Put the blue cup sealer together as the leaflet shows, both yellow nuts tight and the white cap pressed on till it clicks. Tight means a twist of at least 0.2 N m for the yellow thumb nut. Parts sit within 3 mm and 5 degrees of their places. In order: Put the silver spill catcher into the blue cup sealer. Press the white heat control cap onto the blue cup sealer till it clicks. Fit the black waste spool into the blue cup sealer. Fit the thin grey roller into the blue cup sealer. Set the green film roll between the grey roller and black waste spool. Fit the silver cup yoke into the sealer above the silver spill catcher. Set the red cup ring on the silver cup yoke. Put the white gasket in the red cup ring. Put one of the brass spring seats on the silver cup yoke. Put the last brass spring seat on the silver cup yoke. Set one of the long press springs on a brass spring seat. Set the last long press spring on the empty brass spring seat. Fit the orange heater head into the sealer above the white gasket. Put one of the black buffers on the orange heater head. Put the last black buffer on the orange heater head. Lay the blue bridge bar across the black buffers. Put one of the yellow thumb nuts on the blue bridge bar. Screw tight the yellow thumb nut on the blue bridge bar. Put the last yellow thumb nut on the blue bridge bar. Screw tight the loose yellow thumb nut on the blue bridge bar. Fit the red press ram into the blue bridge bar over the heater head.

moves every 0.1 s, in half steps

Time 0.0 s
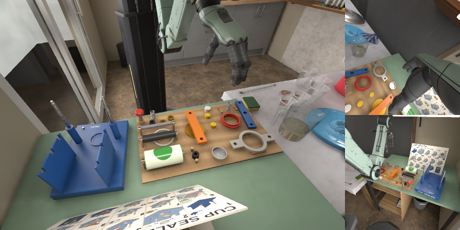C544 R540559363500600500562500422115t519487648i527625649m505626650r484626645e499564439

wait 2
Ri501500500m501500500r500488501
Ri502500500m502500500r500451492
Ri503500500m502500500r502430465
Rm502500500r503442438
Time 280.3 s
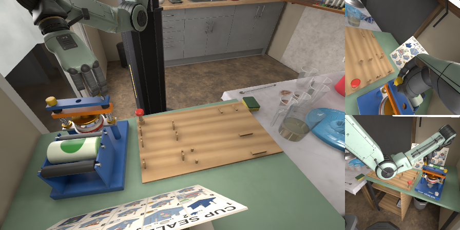C544 R443568349499600500568500426007t519540648i531576650m507557647r487551567e460540438

R500502502
R502504504
R502506504t505514496i498486495m500501501
R500508502
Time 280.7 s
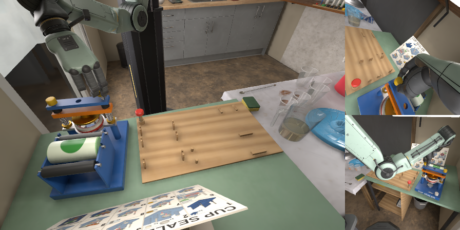C544 R443569350499600500568500426007t519540648i531576650m507557647r487551567e460540439

R500510502t505513497i498487496m500498499
R500510502
R500510500
R500508500
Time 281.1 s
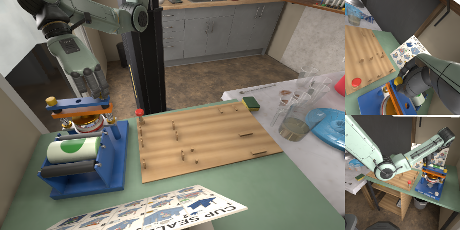C544 R443571350499600500568500426007t519540649i532576650m507555647r487551567e461541439

R500508500
hold
hold
R502504498
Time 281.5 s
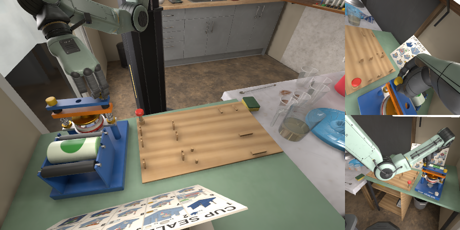C544 R443571350499600500568500426006t520540649i532576650m507555646r487551567e461541439

R502502498
R504502500
hold
R502502502
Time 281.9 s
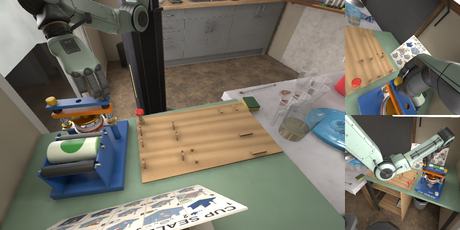C544 R444571350499600500568500426006t519540649i531576650m507555646r487551567e461541440

R500502504
R498502504
R496502502
R496502500
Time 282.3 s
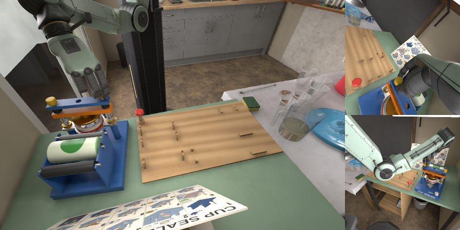C544 R443571350499600500568500426006t520540649i532576650m507555646r487551567e461541440

R496502498
R496502496
R498502496
R502502496
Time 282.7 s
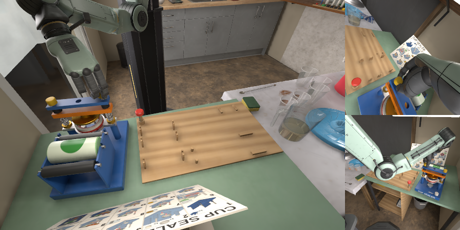C544 R443571350499600500568500426006t520540649i532576650m507555646r487551567e460540439

R504502496
R506502498
R506500500
R506500504
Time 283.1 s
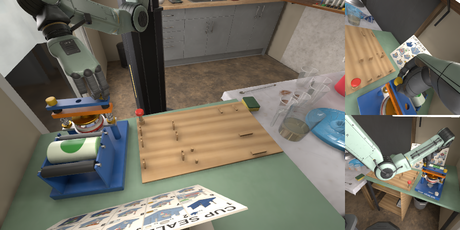C544 R444572350499600500568501426007t519540649i531576650m507555646r487551567e461541439

R504500506
R502500506
R498500506
R496500504
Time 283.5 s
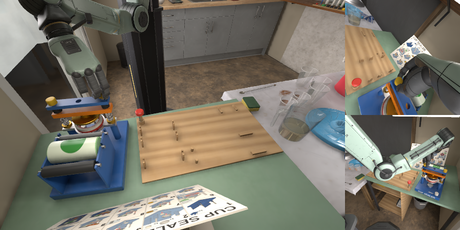C544 R444572350499600500568500426006t519540649i531576650m507555646r487551567e461541440

R494500502
R498504500
R500506500
R502504500t506514496i497484495m500498500
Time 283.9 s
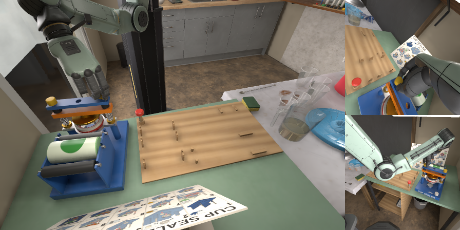C544 R443572350499600500568500426006t519541649i531577650m507555646r487551567e461541440

hold
hold
R506500504t503511497i498488497
R512500506500504498500t501504499i500496499m500500499
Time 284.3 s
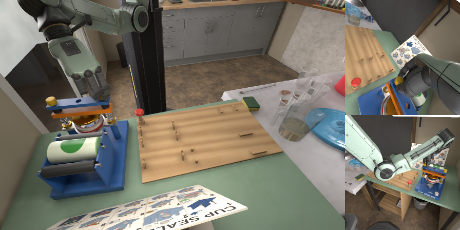C544 R444572350499600500567500426005t520541649i531577651m507554647r487551567e461541440

R510500506500522498500t501500500i500501500m500501500
R510500506500544500500t501500500m500502500
R510500506500562500500t501500500i500501500
R510500504500572500500t501500500i500501500m500503501
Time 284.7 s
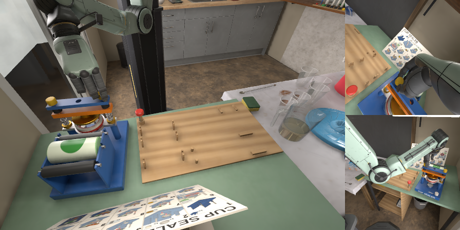C544 R444572351500600500542500409008t519538649i531578651m507553645r487551567e466545447

R510500502500574500500t501499500i500502500m500505502
R510500500500574500500m501505502
R510500500500572500500t502499499i500500499m501505502
R510500500498570500500i500499500m501504501
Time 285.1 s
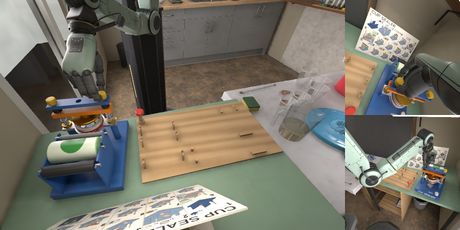C544 R444572351500600501486501401013t519536649i531579650m508557646r487551567e474548454

R510500498498570502500t502501499i500498500
R510500498500570502500t502502499i500497500
R510500496500568500500t502503500i500497500m500501501
R508500494500570500500t501501500i500497500m501511503r500498509
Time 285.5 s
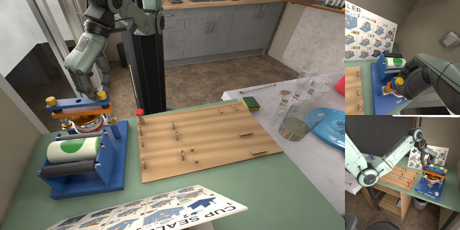C544 R444572352500600500438500422013t520536648i531577650m508559647r487551567e478549455

R508500492500572500500r500497512
R508500492500574502500t500504499i499497499m500502502r500498509
R504498492500578502500t501507498m499492498r500501500
R502498494500580500500t501511498i499496499m499487496r500500496
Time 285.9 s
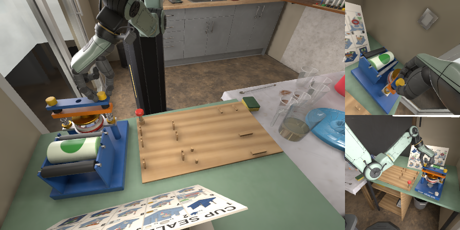C544 R445573351500600500405500468017t519535649i530574650m508568651r487549578e481546445

R502498496500570500500t502511498i500498499m500491496
R502496494500554502500t502508498m500494497r500500498
R504498494502528500500t500503499i500501500m500498499r500501501
R502500494500502500500t500500499m499500500r500501502
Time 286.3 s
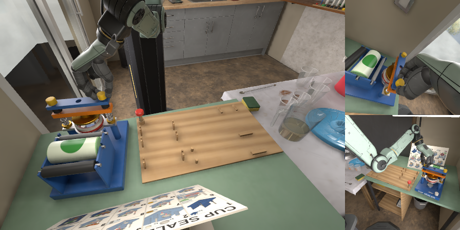C544 R445573352500600500400500507017t518535649i531574650m508568651r487549574e482542435

R500500494500478500500t500499500i500501500m499500500
R500500494500460500500t501499500i500501500m500501500r500500501
R500500496500440500500t501499500i500502500
R502500498500426498500t501497500i500504500m500503499
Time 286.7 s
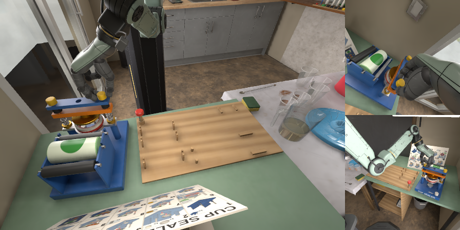C544 R445573351500600501402500478021t519533649i531576650m508569651r487549576e481545442

R502500498498424498500t500495500i500505500m500507499r500499501
R500500498498426500500t500497500i500503500m500511498r500499502
R500500500498428500500t501500500m501511499r500499503
R500500502498430500500t501503500m500505500
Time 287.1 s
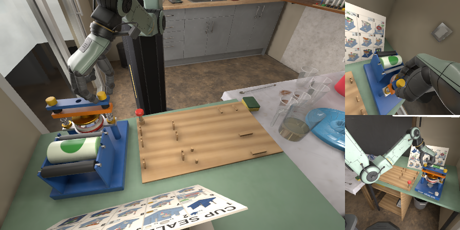C544 R445573351500600501426500433031t519529649i531580650m508578649r487548578e479548453

R500500502498430500500m500500501
R498500502500432498500t500502500
R498500500500432498500m500498500
R498502500498432498500t500501500
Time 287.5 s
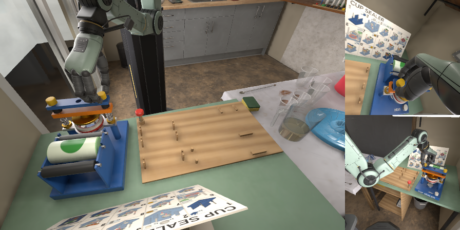C544 R445573351499600500477500403029t520532649i531580650m508580650r487548579e475549455

R500502500500432498500
R500500500500430498500
R498500500500428498500
R498500502502426498500t500502500i500498500m500498500
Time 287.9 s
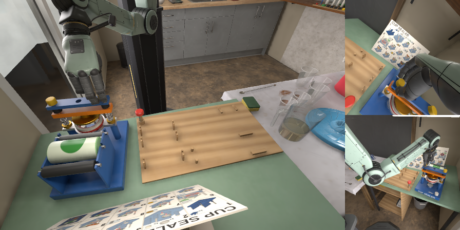C544 R445573351499600499531500405028t520533648i531580650m508580650r487548579e468546449

R500500502502422498500t500504500i500496500m500495500
R500500500502418498500t500504500i500496500
R498500500502428498500t500499500i500496500m500495500
R500500500502444498500t499500500i500498500m500499500
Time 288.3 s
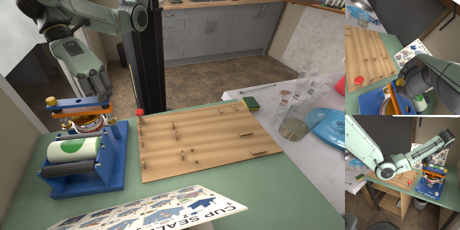C544 R445573351500600499574500433021t520535649i531576650m508575650r487548579e459539437

R502500502502482500500t500504499m500499499
R500498502502526500500t500510498i499497499m500497499r500500497
R500498504502558500500t501511497i499496498m500496498r500500496
R502500502500576500500t501508498m500498499
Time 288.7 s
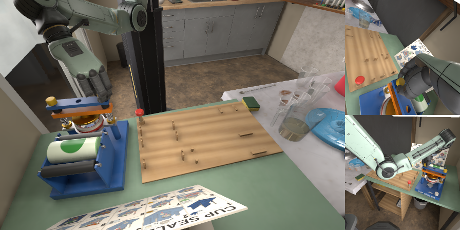C544 R445573351500600500571500429017t518538648i530576650m508573649r487548577e461541440

R502500500500582500500t503508498i499495498m500497498r500500497
R502498500500580500500t503509498m500497499r500500497
R502498500498576502500r500500497
R502498500498572502500t503511497i500494499m500497499r500501497
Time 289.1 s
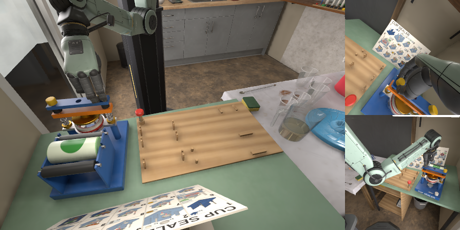C544 R445573351500600501518501402017t518537648i530575649m508572649r487548573e470547451

R502498500500570500500m500497499r500501497
R502498498500570502500r500501497
R502498498500570502500
R502498498500570502500m500496499r500501498
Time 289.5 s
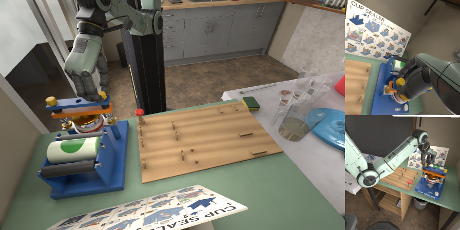C544 R445573351501600501465501406017t518538648i531574650m508572649r487549569e476549456

R502498496500570502500
R502498496500570502500
R500498496500572502500t504512497r499502499
R500498496500574502500
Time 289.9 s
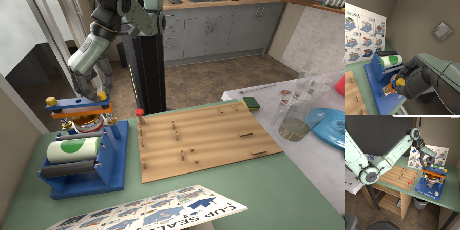C544 R445573351500600500422500438016t518537648i531574649m508571649r487551568e480548452

R500498496500576500500
R500498496500578500500
R500496494502574502500
R500496494502562502500
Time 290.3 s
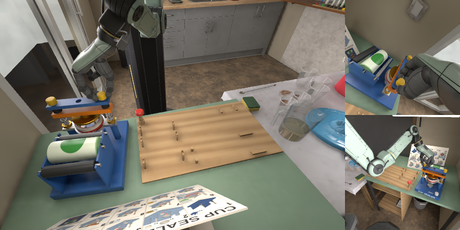C544 R445573351500600499401500484016t518537648i531574649m508571649r486552567e482544440

R498496496502540500500
R498496496500518500500
hold
hold
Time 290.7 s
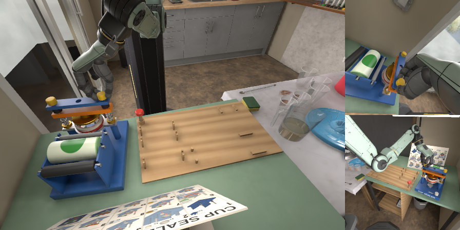C544 R445573351500600500400500509016t518537648i531574649m508571649r486552567e482542435

R500500500t506512497
hold
hold
hold
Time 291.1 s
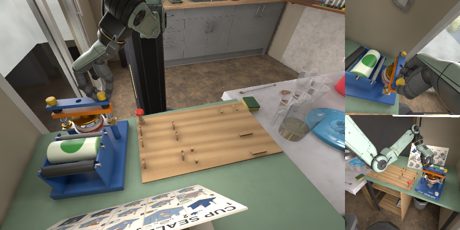C544 R445573352500600500400500509016t520537648i531574650m508571649r486552567e482542435

R500500500
hold
hold
hold
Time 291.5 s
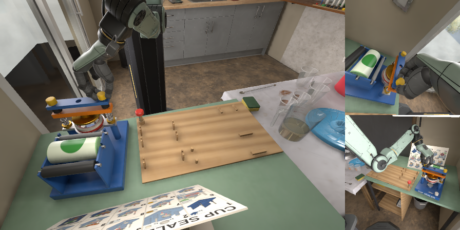C544 R445573352500600500400500509016t520537648i531575650m508571649r486552567e482542435

R498498496500496500500t502511497
R496498494500490500500t501505499i499498499m500499499
R496496494500478500500t501500500i500501500m500501500
R496496494500462500500t501500500
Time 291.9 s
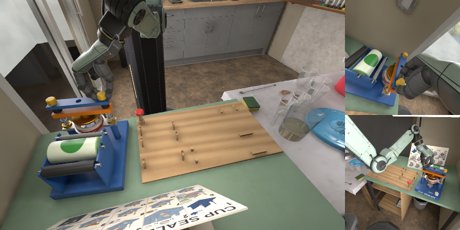C544 R445573351500600500400500503017t520536648i531575650m508571649r486552567e482543437

R498498496500442500500t501500500m500501500
R498500500500426498500t501500500i500502500
R500500502498422498500t501500499i500503500m500502500
R500500502498426500500t500498499i500503500m500503500
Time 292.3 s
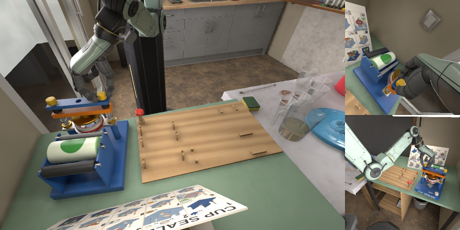C544 R445573351500600501413501450023t521534649i531577650m508573649r486552567e480547448

R500500502498428500500
R500500500498430500500t499499500
R500502500498430500500t499500500m500503500r500498503
R500502502500432498500r501497507
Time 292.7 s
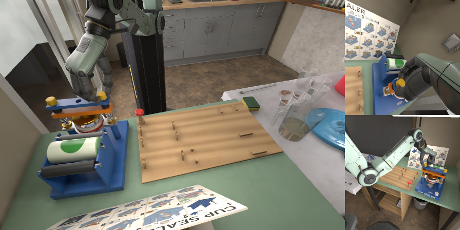C544 R445573351499600500452500412026t520532648i531579650m508577649r486552568e478549455

R500500502500432498500i500501500m500503500r501497508
R498500500500430498500r500498507
R498500500500432498500r500500505
R500500500500430498500t499500501m500500501
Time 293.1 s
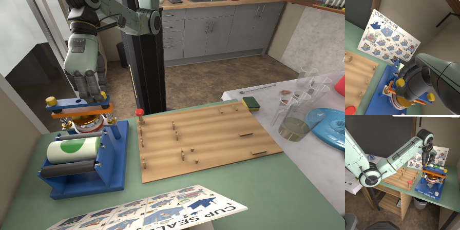C544 R445573351499600500503500400028t520532648i531580650m508580649r486548577e472548453

R500500500500426498500r500500502
R500502502500426498500t500501500i500499500m500499500
R500502502502422498500t500504500i500496500m500495500
R500500500502418498500t500506500m500495500
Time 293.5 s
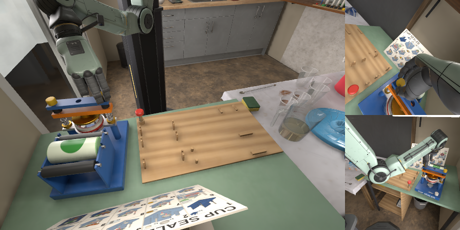C544 R445573351499600499551500414027t520533649i531579650m508579650r486548579e464543444

R500498500502428498500i500496500m500495500
R500498500502444498500t500502500i500496500m500497500
R502500500502482498500t500504499i499499500m500499499
R502500502502526500500t500508497i499497499m500497498r500501497
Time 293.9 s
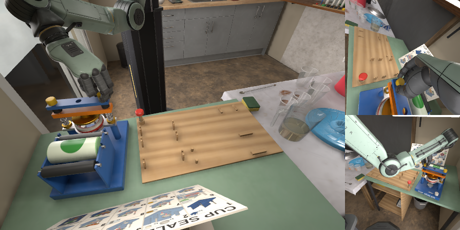C544 R445573350500600500584500446019t520536649i531575650m508573650r486548579e458538435

R502500502500558500500t501513496i499496498m499495498r500500496
R502500502500576500500i499495498
R502498500500582500500t502512497i499495499r500500497
R502498500500580500500r500500497
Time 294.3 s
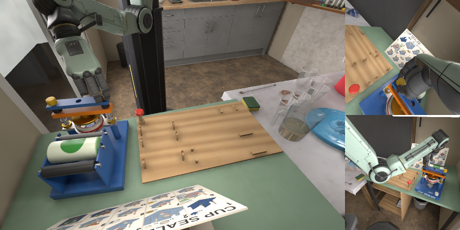C544 R445573351500600501545501411016t519538648i531575649m507572649r486548575e466545446

R502498500498576500500r500500497
R502498498498572502500i499494498r500501497
R502498498500570502500r500501497
R502498498500570502500
